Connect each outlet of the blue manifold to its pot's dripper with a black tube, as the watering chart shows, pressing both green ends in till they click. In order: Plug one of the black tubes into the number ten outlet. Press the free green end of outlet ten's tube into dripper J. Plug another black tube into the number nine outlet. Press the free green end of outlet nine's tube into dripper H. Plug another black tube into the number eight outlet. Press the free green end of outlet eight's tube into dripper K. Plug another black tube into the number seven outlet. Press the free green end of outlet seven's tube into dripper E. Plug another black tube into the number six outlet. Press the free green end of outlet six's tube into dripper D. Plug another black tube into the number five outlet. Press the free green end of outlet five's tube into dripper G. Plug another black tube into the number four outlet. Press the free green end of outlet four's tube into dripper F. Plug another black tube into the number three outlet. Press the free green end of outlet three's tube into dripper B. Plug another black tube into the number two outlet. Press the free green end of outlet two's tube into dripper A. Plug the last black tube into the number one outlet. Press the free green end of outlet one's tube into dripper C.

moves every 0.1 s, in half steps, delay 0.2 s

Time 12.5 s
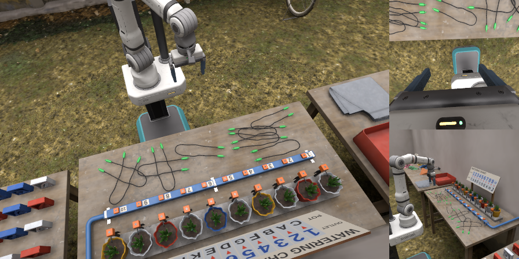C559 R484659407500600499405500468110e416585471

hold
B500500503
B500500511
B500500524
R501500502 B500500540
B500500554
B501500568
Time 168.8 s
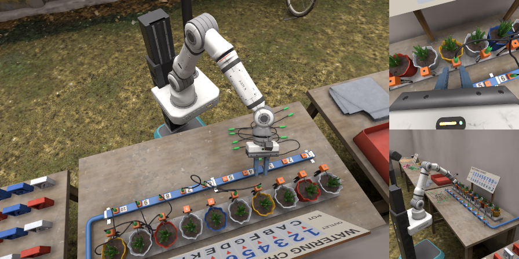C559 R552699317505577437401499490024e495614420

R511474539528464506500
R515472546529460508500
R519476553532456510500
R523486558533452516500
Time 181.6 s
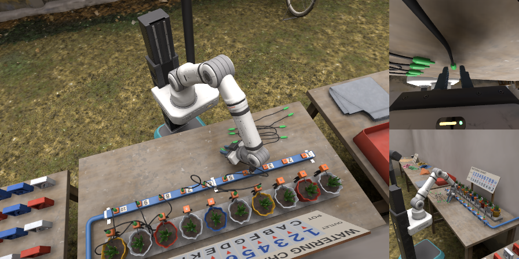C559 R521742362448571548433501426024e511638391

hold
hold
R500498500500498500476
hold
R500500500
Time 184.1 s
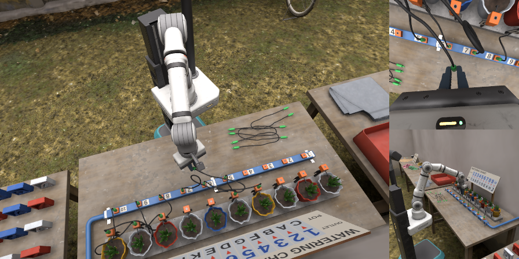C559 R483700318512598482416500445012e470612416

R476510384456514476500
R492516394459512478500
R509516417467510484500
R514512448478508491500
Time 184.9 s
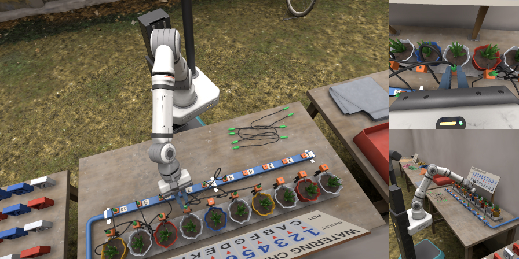C559 R479703287527578443410500457012e466617404

hold
hold
R503502501
hold
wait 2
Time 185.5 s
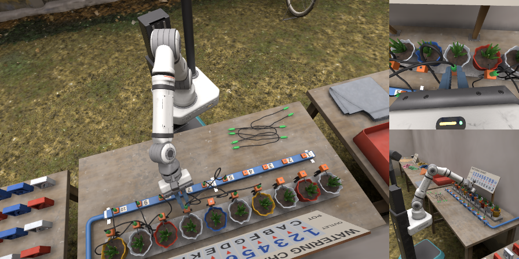C559 R479703287527578443410500457012e466617404

hold
hold
R499508498497500499500
R497516499496500497500
R497518499
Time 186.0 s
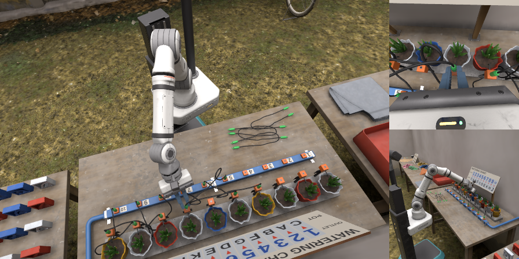C559 R479705287528577442410500457012e466617404

R498514501
R500514500
R500520500
R500528500504500503500
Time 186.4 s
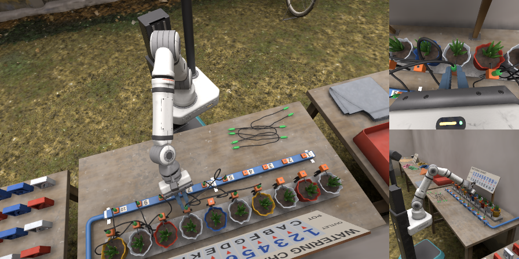C559 R479707287528576442410500457012e466618403

R500532500506500503500
R501530497508500503500
R499520498508500503500
R500520500505500502500
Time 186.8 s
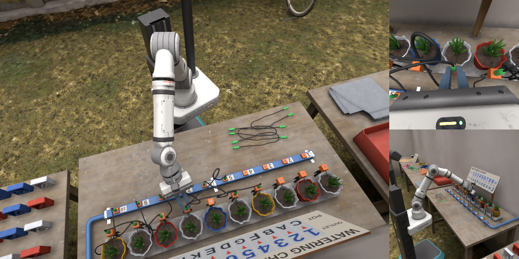C559 R479709287527577443410500457012e466618402

R500518500500500500500
R500510500499500498500
R500502500
R500500500500500500500
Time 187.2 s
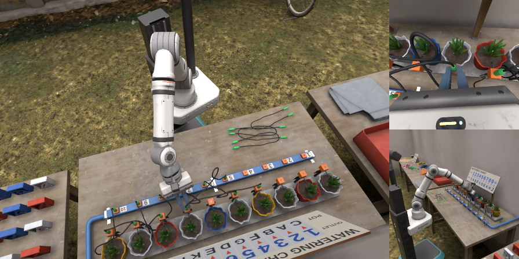C559 R479709287528576441410500456012e466618402

hold
hold
hold
hold
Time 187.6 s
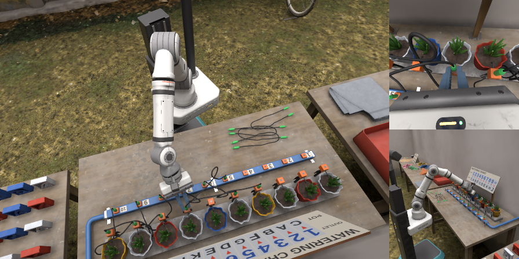C559 R479709287528576441410500456012e466618402

R500500500502500499512
hold
R500500500500500500500
hold
R496496509
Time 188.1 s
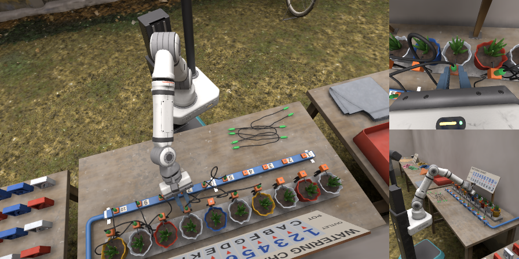C559 R479709287528576442410500456024e465618402

R489492531501498502500
R486484559506492503500
R492478590518482509500
R507480609529472517500
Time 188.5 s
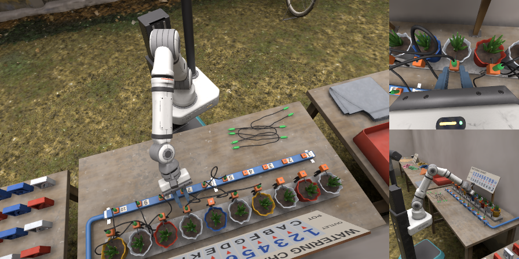C559 R477707296529579446412500452024e465615407

R527486612534464523500
R543494608536462526500
R555500602535462529500
R565502595533460533500
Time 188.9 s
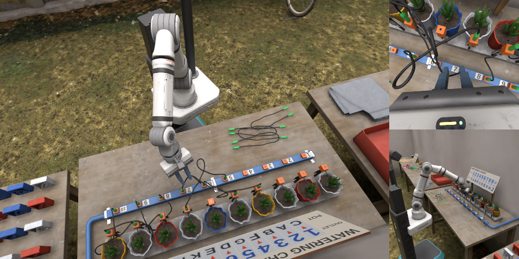C559 R482705317526592470425500434024e467610419

R571508585530460536500
R575512578527462535500
R576516573526464536500
R578518568521464536500
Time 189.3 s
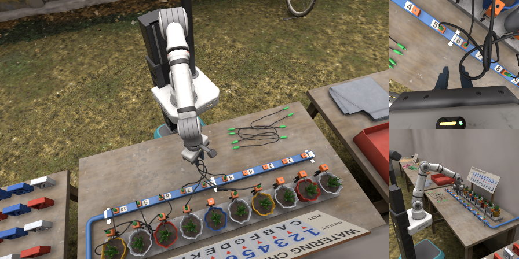C559 R496706336505600496447499415024e475610422

R580522562518464538500
R579528561515464537500
R579532556513466538500
R577536552510466537500
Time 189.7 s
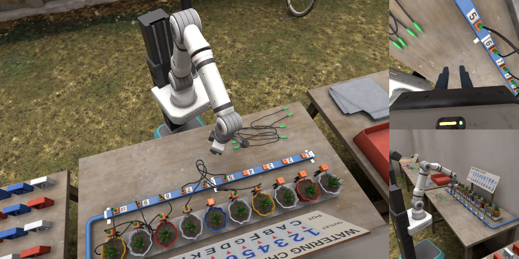C559 R514711350476597506472499404024e486612419

R576542546506466537500
R570552543504466538500
R564564537502466539500
R552568527501468536500
